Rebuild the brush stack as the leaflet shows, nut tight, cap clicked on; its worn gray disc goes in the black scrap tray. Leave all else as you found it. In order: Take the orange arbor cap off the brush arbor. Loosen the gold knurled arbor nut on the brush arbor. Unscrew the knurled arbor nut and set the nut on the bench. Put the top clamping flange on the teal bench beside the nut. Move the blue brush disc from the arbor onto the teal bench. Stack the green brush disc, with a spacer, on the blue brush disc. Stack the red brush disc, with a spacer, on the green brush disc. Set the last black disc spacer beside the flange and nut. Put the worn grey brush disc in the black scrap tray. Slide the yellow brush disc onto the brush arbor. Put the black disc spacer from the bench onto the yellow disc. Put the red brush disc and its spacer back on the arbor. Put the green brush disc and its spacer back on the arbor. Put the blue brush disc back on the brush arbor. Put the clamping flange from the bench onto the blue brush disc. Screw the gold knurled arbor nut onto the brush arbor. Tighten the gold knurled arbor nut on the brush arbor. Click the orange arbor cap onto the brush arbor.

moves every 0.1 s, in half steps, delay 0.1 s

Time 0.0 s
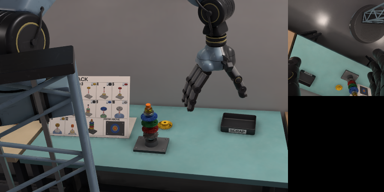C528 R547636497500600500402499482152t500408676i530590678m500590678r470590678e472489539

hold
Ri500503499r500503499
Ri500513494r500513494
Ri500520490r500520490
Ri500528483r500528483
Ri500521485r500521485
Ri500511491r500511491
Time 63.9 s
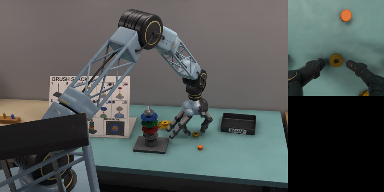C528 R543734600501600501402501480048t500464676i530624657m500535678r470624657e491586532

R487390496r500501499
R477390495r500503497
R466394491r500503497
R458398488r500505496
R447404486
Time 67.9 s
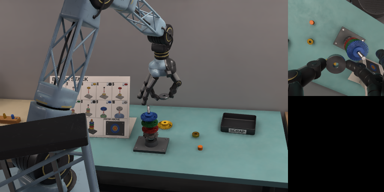C528 R511682592500600500402500480039t500467675i530595676m500530678r470602674e461548510

R591562525
R582576522
R574584519
R559594516
R548600513
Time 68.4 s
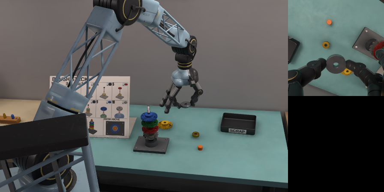C528 R534699597499600500402499480039t500467675i530595676m500530678r470602674e478564520

R536608509t500507498m500489497r500503498
R525612506t500501500m500499500r500501500
R515608504m500499500
R506596501t500501500
R500574500
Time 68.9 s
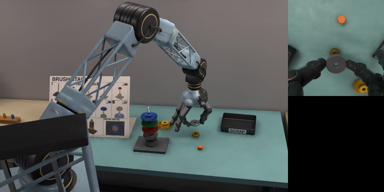C528 R543723600499600500402499480042t500467675i530595676m500532678r470601674e490582529

R498546500i500508496m500499500r500507496
R498522500i500515492m500501500r500512492e498510510
hold
Ri500509495m500499500
hold
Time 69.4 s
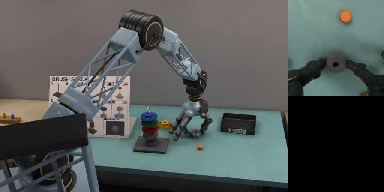C528 R543737600500600501402500480042t500467676i530607670m500532678r470612668e492588533

Rt500502500
Rt500499500m500501499
Rt500496500m500505499
Rt500495500
Ri500501499r500501499
Ri500507495r500506495
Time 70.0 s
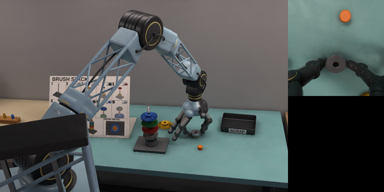C528 R543737600500600501402500480048t500464676i530611667m500535677r470614666e492588533

Ri500510492m500500501r500508493
Ri500510492r500508493
Ri500507494r500506495
hold
Ri500503498
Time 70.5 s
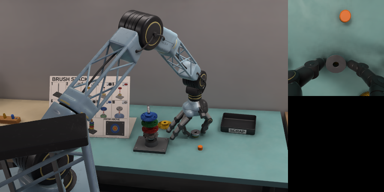C528 R543737600500600501402500480051t500462676i530622659m500536678r470623659e492588533

R500486500t500496500m500503500
R500462500t500493500m500507500
R498430500t500490500m500510500
R494404499t500488500m500512500
R485392496t500489500m500510500
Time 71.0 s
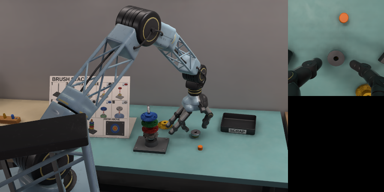C528 R543727600500600501402500480065t500455676i530625657m500543678r470624657e490584530

R479388495
R469390493
R458394490
R445400486
R435408483
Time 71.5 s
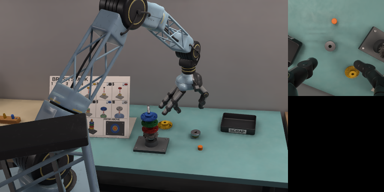C528 R535700598501600501402501480082t500446676i530625657m500551678r470624657e480566521

R424418481m500501500
R414430476
R403444476
R397456475
R393472473
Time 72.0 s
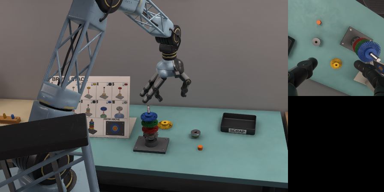C528 R514682592501600501402501480083t500446676i530625657m500552678r470624657e465550510

R391490472
R403510474
R426526481
R458546490
R481570497e509518533
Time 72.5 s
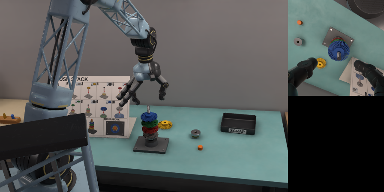C528 R491682586501600501402501480083t500446676i530625657m500552678r470624657e452541504

R496582499e519528544
R500580500
R500560498
R500536500
R500516500t500504500m500497500
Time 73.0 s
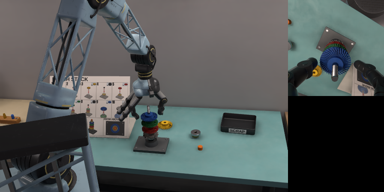C528 R490700586500600500402500480083t500446676i530625657m500552678r470624657e456547513

R500508500t500507500m500493500
Rt500510500m500490500
Rt500503500m500497500
Rt500507500i500497502m500490499r500498502
Rt500512499i500494505m500483497r500494505
R500500500t500515498i500493506m500479496r500492507
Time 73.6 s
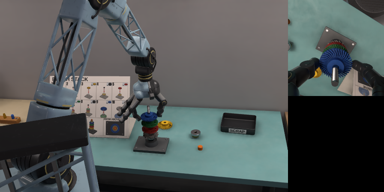C528 R490702586500600501402500480069t500452676i530624658m500545678r470624658e457548514

R500496500i500492506r500492506
R500482500t500518497i500492506m500477495r500492506
R500460500t500517497i500492506r500492506
R500428500i500492505r500492505
R498406500i500492505r500492505
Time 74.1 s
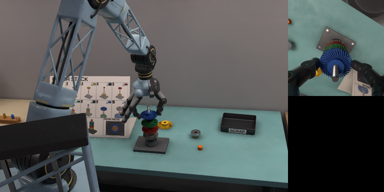C528 R490698586500600501402500480066t500454676i530612667m500543678r470612667e456547512

R498408500i500493505m500476495r500495503
R492428499i500492504r500494503
R472456502i500496502
R446480502i500500499r500496502
R417508502i500498501r500495502
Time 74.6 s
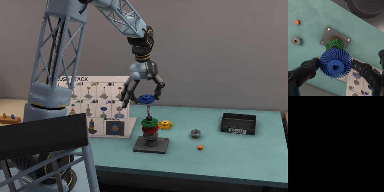C528 R488679586500600501402500480066t500454676i530600674m500543678r470602673e449540502

R401530502
R395548503i500495502r500496502
R397556503r500497501
R403564502
R410572503i500498501
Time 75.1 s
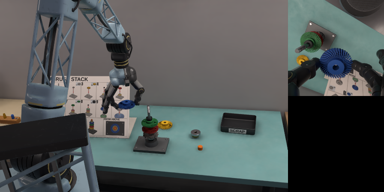C528 R464687587500600500402501480066t500454676i530597675m500543678r470596676e442539505

R417580502
R424586503
R434592502
R441600501t500512498m500482497
R454606501t500504499m500494499
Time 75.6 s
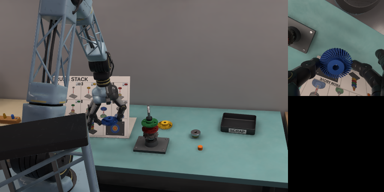C528 R444708588500600500402500480066t500454676i530595676m500543678r470594676e437545519

R466608501t500499500m500499500
R482600499t500501500m500499500
R492588499t500501500m500499500e495554563
R498560500t500503500i500529481m500495499r500529482e497538545
R500536500t500508499i500524485m500487498r500524486e498522525
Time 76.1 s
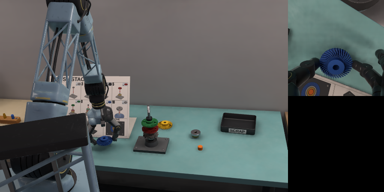C528 R436734588500600500402500480069t500453676i530595676m500545678r470594676e436560538

Rt500513498i500511493m500478496r500511493e499508508
Rt500515498i500492505m500476495r500493505
Rt500516497i500492505
Rt500516497i500492505m500479495r500492505
Rt500512498i500493504m500484497r500492505
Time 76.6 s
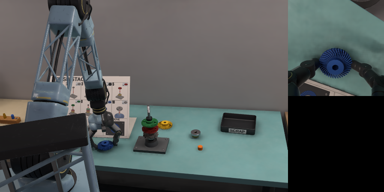C528 R436738588500600501402500480066t500453676i530609668m500543678r470610668e435563542

R500500500t500506500i500498502m500491499r500498501
Rt500499500i500503498m500499500r500505497
Rm500499500
Rt500499500m500500499
Rt500499500m500500499r500501499
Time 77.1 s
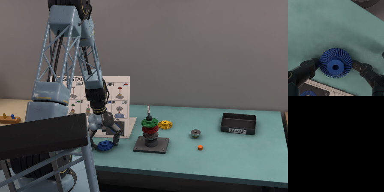C528 R436738588500600501402500480069t500452676i530607669m500544678r470609669e435563542

Rt500499500m500501500
Rt500495500i500502499m500505500r500501499
Rt500494500i500508495m500506501r500508495
Rt500496500i500512492m500504500r500511492
Rt500499500i500511492r500510492
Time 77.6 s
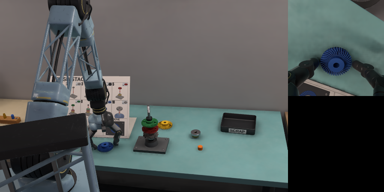C528 R436738588500600501402500480077t500448676i530611667m500549678r470612667e435563542

Rt500501500i500508494r500506495
Ri500505496r500506494
Rr500505496
Ri500501499r500505496
hold
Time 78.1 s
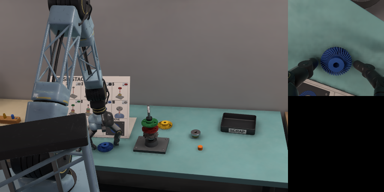C528 R436738588500600501402500480079t500447676i530624658m500550678r470620661e435563542

R500496500r500503497
R500474500
R502444500t500498500m500502500
R508412499
R516394498
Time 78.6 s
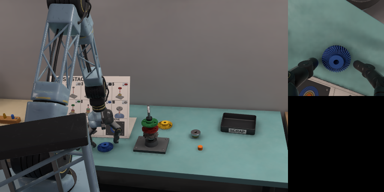C528 R436733588500600501402500480080t500447676i530624657m500550678r470624657e435559538

R532388499t500499500
R546392499
R561398499
R568404498e512462431
R579410499
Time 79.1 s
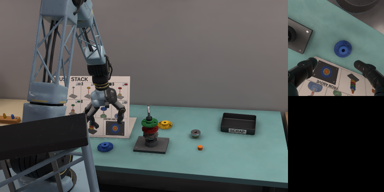C528 R445706588500600501402500479082t500446676i530624657m500552678r470625657e438545517

R583416498
R592422496
R597428498
R603438499
R605450499
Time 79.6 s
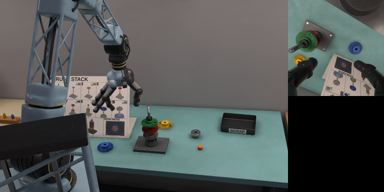C528 R467685587500600501402500479082t500446676i530624657m500552678r470625657e442538504

R598474496
R584502496
R556538498
R531568502
R508596501
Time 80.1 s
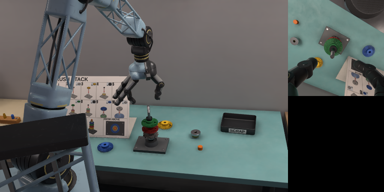C528 R488680586500600501402500480082t500446676i530624657m500552678r470625657e450540503

R500608500
R500602500
R500586498
R498556498
R498528500t500502500m500498500
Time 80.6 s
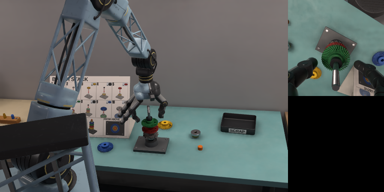C528 R490706586500600500402500480082t500446676i530624657m500552678r470625657e459550516

R500508500t500505500m500495500
R500504500t500509500m500491500
Rt500505500m500495500
Rt500505500m500495500
Rt500502500
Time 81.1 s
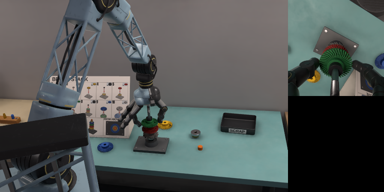C528 R490710586500600501402500480070t500452676i530624657m500545678r470625657e460552518

Rt500508499i500496504m500488499r500495504
Rt500514498i500493506m500480497r500493506
R500490500t500516497i500493506m500477495r500493506
R500470500t500517497i500492506m500477495r500492506
R500438500i500492506m500477495r500492506
R500408500i500492506r500492506
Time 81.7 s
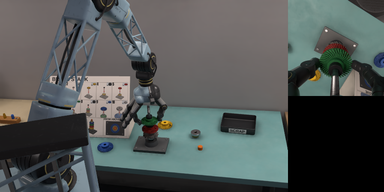C528 R490706586500600501402500480067t500453676i530616665m500543678r470615665e459551516

R500392500i500492505r500492505
R498390500i500492505m500476495r500492505
R494406499i500494504r500492505
R484432500i500493504r500492505
R460466502i500496502r500494503
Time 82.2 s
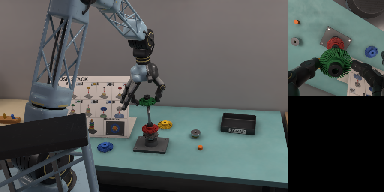C528 R489681586500600501402501480067t500453676i530605672m500543678r470603672e451541504

R426496503
R401520502i500498501
R389538504i500497501r500497501
R391552504
R395564503
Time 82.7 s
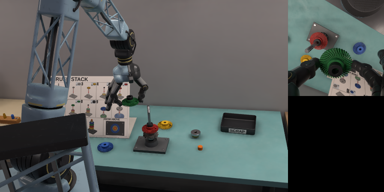C528 R468684587500600501402501480067t500453676i530598675m500543678r470597675e444538502

R403572502i500497501r500498501
R409578501
R417588502e479528562
R426594503e480536570
R437604501t500508499m500488498e485544577
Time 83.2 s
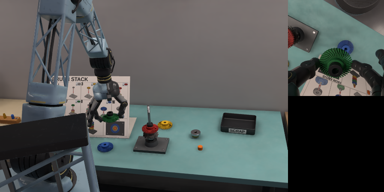C528 R445704588500600500402500480067t500453676i530595676m500543678r470595676e438543514

R454610501t500499500i500501500m500499500e490552580
R468610501t500501500m500499500e492558582
R482602501t500501500e497558575
R494580499t500504500i500527482m500495500r500529481e501548559
R500552498t500509499i500522486m500487498r500524485e501532536
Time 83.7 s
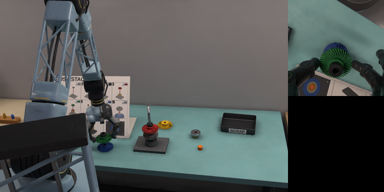C528 R435731588500600500402500480070t500452676i530597675m500545678r470595676e435556535

R502526498t500514498i500510494m500479496r500512493e501516518
Rt500516498i500492505m500476495r500493505e501506506
R500500500t500514498i500492505m500479496r500492505
Rt500511498i500492505m500483497r500492505
Rt500509499i500492505m500487498r500492505
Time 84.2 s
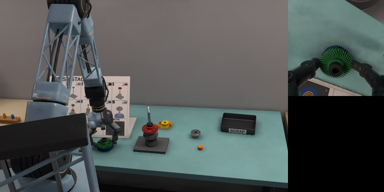C528 R436736588500600501402500480067t500453676i530608669m500543678r470608669e435561540

Rt500506499i500495503m500491499r500494503
R500500500t500502500i500501499m500497500r500501500
Rt500499500i500505497m500499500r500505497
Rm500500499
Rt500499500m500500499
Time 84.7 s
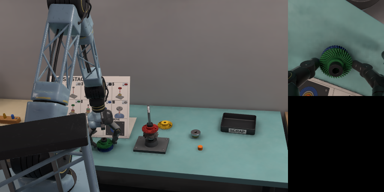C528 R435736588500600501402500480070t500452676i530606670m500545678r470607670e435561540

Rt500499500m500501500
Rt500497500m500502500
Rt500495500i500506496m500505501r500506496
Rt500496500i500511492m500504500r500511493
Rt500498500i500512491r500512491
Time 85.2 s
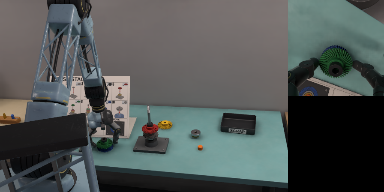C528 R435736588500600501402500480077t500448676i530611667m500549678r470611667e435561540

Ri500510493r500509493
Ri500506495r500505496
Ri500504497
Rr500505496
Ri500504496
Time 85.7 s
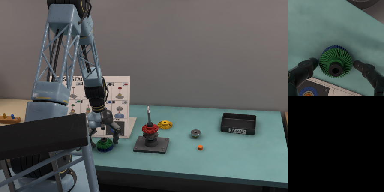C528 R435736588500600501402500480079t500447676i530622660m500550678r470623659e435561540

Ri500502498
R500486500r500501498
R500460498i500503497
R502428498502500502500t500498500m500502500r500503497
R506402497507500503500r500503497
R518388497512500502500r500503497
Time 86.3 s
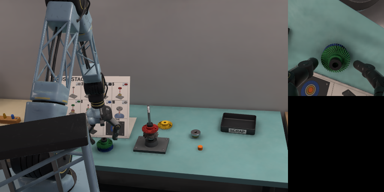C528 R435728588500600501402500480080t500447676i530622659m500550678r470620661e436556534

R532386497517500504500r500503497
R544398496517500504500r500503497e515442397
R556412496517500504500r500503497e517454407
R560424495517500504500r500503497e518464416
R566432496515500504500r500503497e516472429
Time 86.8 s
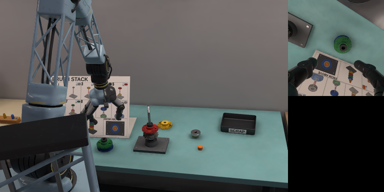C528 R444702587498599515402501480083t500446676i530622659m500552678r470618662e439540509

R570440496515500504500r500503497e515478437
R570448498515500504500e520484444
R572454495515500504500r500505496
R574458495515500504500
R576464495515500504500r500505496
